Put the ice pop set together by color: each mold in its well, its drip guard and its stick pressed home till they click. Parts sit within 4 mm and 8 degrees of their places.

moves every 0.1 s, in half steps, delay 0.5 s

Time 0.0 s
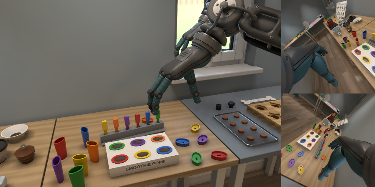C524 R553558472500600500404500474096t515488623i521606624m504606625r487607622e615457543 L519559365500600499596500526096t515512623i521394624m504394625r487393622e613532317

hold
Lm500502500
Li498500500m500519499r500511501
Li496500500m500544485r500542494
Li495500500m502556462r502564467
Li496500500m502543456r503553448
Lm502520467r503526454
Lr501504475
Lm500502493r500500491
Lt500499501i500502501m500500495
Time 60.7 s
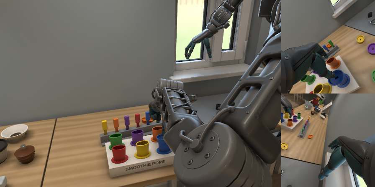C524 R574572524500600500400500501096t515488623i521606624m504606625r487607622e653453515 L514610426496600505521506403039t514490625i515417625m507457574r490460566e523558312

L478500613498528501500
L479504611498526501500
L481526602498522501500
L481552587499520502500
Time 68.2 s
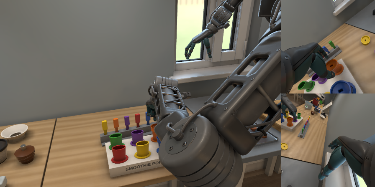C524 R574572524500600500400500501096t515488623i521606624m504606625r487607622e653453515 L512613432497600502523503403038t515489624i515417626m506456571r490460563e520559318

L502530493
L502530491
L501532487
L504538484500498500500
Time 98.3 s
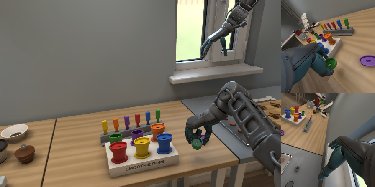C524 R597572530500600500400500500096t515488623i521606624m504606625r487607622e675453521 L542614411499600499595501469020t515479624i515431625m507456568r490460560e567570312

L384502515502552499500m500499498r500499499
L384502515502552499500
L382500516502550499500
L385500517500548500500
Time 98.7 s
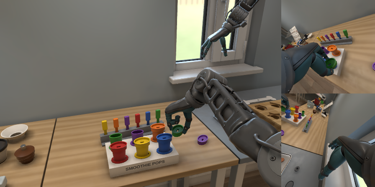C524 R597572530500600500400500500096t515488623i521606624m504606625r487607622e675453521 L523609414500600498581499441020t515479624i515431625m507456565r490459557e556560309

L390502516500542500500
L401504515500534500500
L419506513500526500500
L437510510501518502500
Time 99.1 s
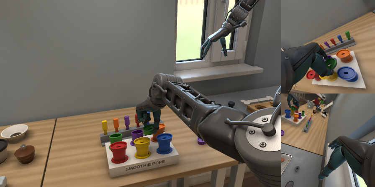C524 R597572530500600500400500500096t515488623i521606624m504606625r487607622e675453521 L498609417500600498553499415021t515479624i515431625m507455563r490458556e546553314

L464518503501510502500
L485522500
L498516499
hold
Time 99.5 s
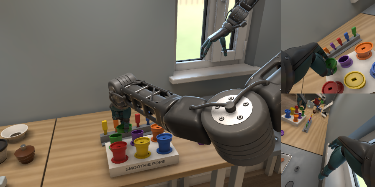C524 R597572530500600500400500500096t515488623i521606624m504606625r487607622e675453521 L476609421500600498529498404021t515479624i515431625m507455563r490458556e537552329

hold
hold
hold
L500504500500504500500
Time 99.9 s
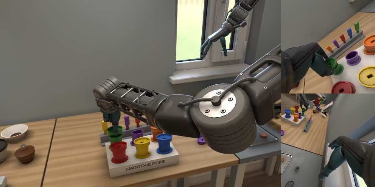C524 R597572530500600500400500500096t515488623i521606624m504606625r487607622e675453521 L471613421499600498524499403021t515479624i515431625m507455563r490458556e536553334

L500510500500508500500
L500512500
L500512500
L500514500
L500514500
hold
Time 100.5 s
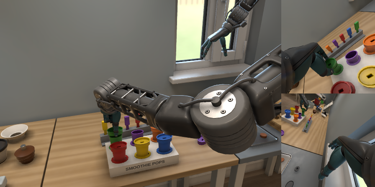C524 R597572530500600500400500500096t515488623i521606624m504606625r487607622e675453521 L471614421499600498522499403021t515479624i515431625m507455563r490458556e536554334

L500502500
hold
hold
hold
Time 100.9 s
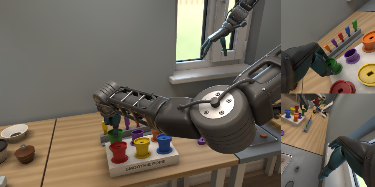C524 R597572530500600500400500500096t515488623i521606624m504606625r487607622e675453521 L471617421499600498521499402021t515479624i515431625m507455563r490458556e536555335

Lt500492499i502508499r500499499
Lt500497500i501503500r500499500
Lt500501500i500499500r500501500
Lt500503500i499497500r500501501
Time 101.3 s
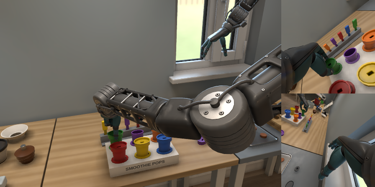C524 R597572530500600500400500500096t515488623i521606624m504606625r487607622e675453521 L471617421499600498521499402021t515479624i515431625m507455563r490458556e536555335

L500498500t500505500i499495500
L500492500t500511500i500487500m500501505r500501504
L500478500t500508500i500490500m500500506r500501505
L499468502502500499500t500505500m499500507r500502506e494484491
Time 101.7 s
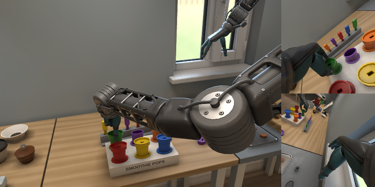C524 R597572530500600500400500500096t515488623i521606624m504606625r487607622e675453521 L471617421499600498521499402022t515480624i515430625m507455563r490457556e536555335

L494472516504498501500m499500506r500501506
L492482531509496502500m500501505
R501500502 L494494539511496503500
L492504533509498504500m500500502r500500501
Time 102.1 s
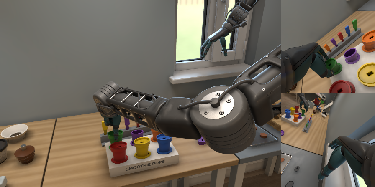C524 R597572530500600500400500500096t515488623i521606624m504606625r487607622e675453521 L471615421499600498521499402036t515488624i515419625m507456567r490459559e536554335

L495516520
L500524506
L505530497
L506532492502500499500
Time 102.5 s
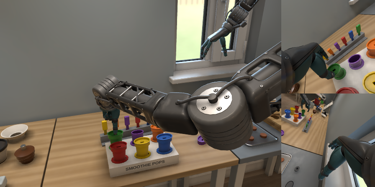C524 R597572530500600500400500500096t515488623i521606624m504606625r487607622e675453521 L470611427498600504523504403037t515490624i515418625m506457573r490460565e535553337

L508534490
L512542489
L514542490
hold
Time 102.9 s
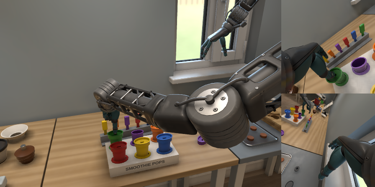C524 R597572530500600500400500500096t515488623i521606624m504606625r487607622e675453521 L469615430497600506523507403038t515490624i515418625m506456574r490460566e536555339

Lt497500501
hold
L513536493
L508516498
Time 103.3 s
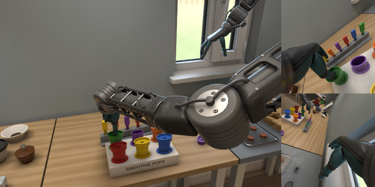C524 R596572530500600500400500500096t515488623i521606624m504606625r487607622e675453522 L469615429497600505524506403037t517489624i515418625m506456574r490460566e536555339

L505494503502500501500t497500501
L510472506
L522456505505496503500
L559466505502492501500t501500500
L598486510500488500500
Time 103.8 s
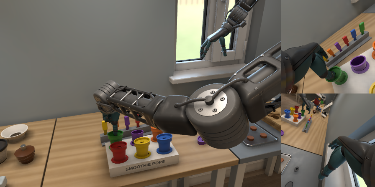C524 R596572530500600500400500500096t515488623i521606624m504606625r487607622e675453521 L469615429498600505524505403037t516489624i515418625m506456574r490460566e536555340

L617496513499486498500e523504445
L619498515498482499500
L617500513498480499500
L619500515499480498500
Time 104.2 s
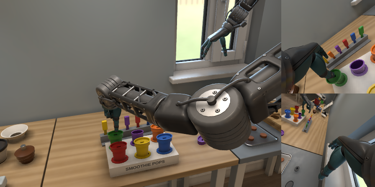C524 R596572530500600500400500500096t515488623i521606624m504606625r487607622e675453521 L475609430496600505527506404037t513489625i515418625m506456574r490460566e537554334

L619500515499478496500
L615500514497476497500
L615500514498476499500
L618500515498476499500
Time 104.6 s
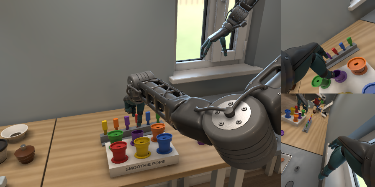C524 R596572530500600499400500500096t515488623i521606624m504606625r487607622e675453521 L498608432496600503537505407037t514489625i515418625m506456574r490460566e542557324

L617500513498478499500
L613504514498478499500
L604526512498480499500
L592550511498480499500e549542531
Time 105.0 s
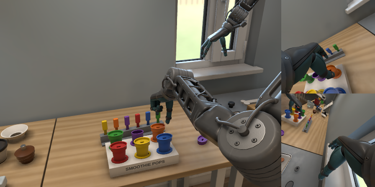C524 R597572530500600500400500500096t515488623i521606624m504606625r487607622e675453521 L523608435497600502552503415037t514489625i515418625m506456574r490460566e550565323

L564572508498484499500
L534582506498488499500
L515578500499490498500
L508564500500492500500
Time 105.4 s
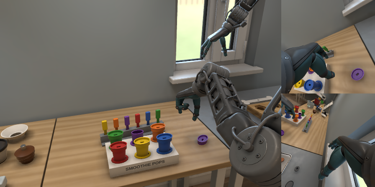C524 R597572530500600500400500500096t515488623i521606624m504606625r487607622e675453521 L549609438498600500566502425037t514489625i515418625m506456574r490460566e560576330

L504546499500496500500
L500528500
L498514501
hold
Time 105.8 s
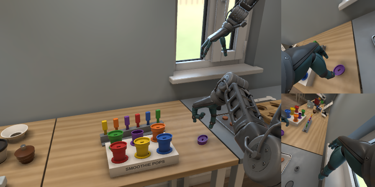C524 R597572530500600500400500500096t515488623i521606624m504606625r487607622e675453521 L561627440499600499575500434037t514489625i515418625m506456574r490460566e568581333

hold
hold
hold
L500512500500498500500t500496500i500505500
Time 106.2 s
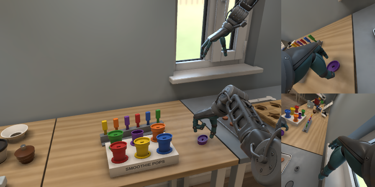C524 R597572530500600500400500500096t515488623i521606624m504606625r487607622e675453521 L561633440499600499576500435037t514489625i515418625m506456574r490460566e571582333

L501524502
L502528501i500505500e499502504
L502524499t500496500i500505500
L498516499i500505500
L500510500t500496500i500505500
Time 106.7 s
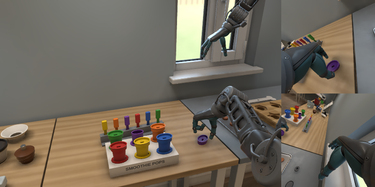C524 R597572530500600500400500500096t515488623i521606624m504606625r487607622e675453521 L561634440499600499576500435037t514489625i515418625m506456574r490460566e571583333

Lt500495500i500505500
Li500505500
Lt500495500i500505500
Lt500498500i500503500
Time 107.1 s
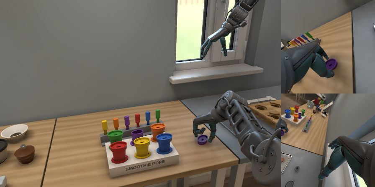C524 R597572530500600500400500500096t515488623i521606624m504606625r487607622e675453521 L561639440499600499577500436029t514484625i515424625m506456574r490460566e571583333

Lt501495499i501504499
L500496500t501491498i501509498m500500497r500499498
L500472500500502500500t501488497i501512497r500500497
L498442501500504500500m500500497
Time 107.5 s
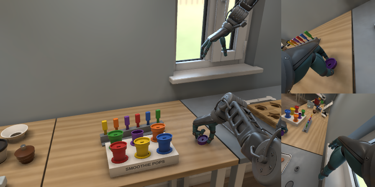C524 R597572530500600500400500500096t515488623i521606624m504606625r487607622e675453521 L561640440499600499577500436022t515480625i515429626m506456574r490460566e571583333

L491410498500510500500t500488498i501512497m500500497r500500497
L481390497498518501500m500500497r500500497e454474491
L456392491498522501500m500500497e439462487
L431408487500524500500m500500497r500500497e436452475
L406446481500528500500e441442462
